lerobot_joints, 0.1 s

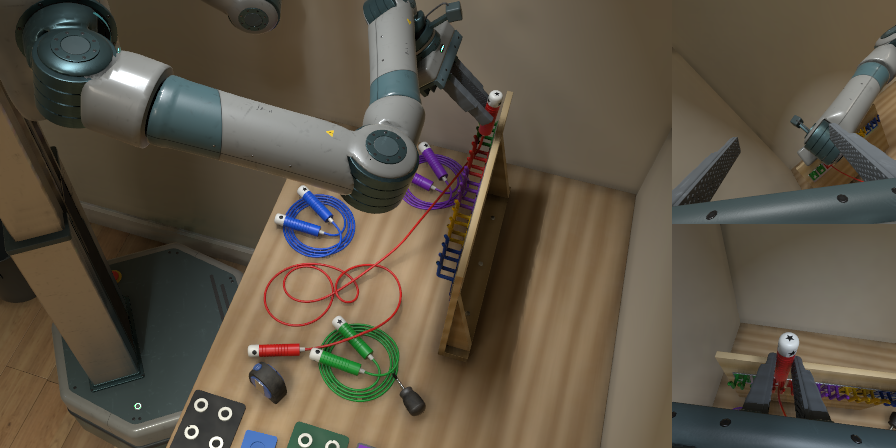R joints 75 33 -86 106 32 -104 -77, 724 -251 358, 58 -44 -68, -60 -80 1, 22. L joints 47 -13 -14 137 30 -111 159, 564 -56 641, 64 -71 -29, -75 -51 -41, 128. Torso joints 925. Camera 181 -1086 1426, 17 53 -83, 95 -31 -1
{"right_j1.pos": 75.3, "right_j2.pos": 33.1, "right_j3.pos": -85.6, "right_j4.pos": 105.6, "right_j5.pos": 31.9, "right_j6.pos": -103.8, "right_j7.pos": -76.8, "right_grip.pos": 18, "left_j1.pos": 47.3, "left_j2.pos": -12.8, "left_j3.pos": -13.8, "left_j4.pos": 137.3, "left_j5.pos": 30.5, "left_j6.pos": -111.2, "left_j7.pos": 158.8, "left_grip.pos": 100, "t1.pos": 924.6}

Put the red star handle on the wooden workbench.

{"right_j1.pos": 74.7, "right_j2.pos": 32.8, "right_j3.pos": -85.4, "right_j4.pos": 107.8, "right_j5.pos": 31.0, "right_j6.pos": -105.9, "right_j7.pos": -74.0, "right_grip.pos": 9, "left_j1.pos": 47.3, "left_j2.pos": -12.8, "left_j3.pos": -13.8, "left_j4.pos": 137.4, "left_j5.pos": 30.5, "left_j6.pos": -111.2, "left_j7.pos": 158.8, "left_grip.pos": 100, "t1.pos": 924.6}
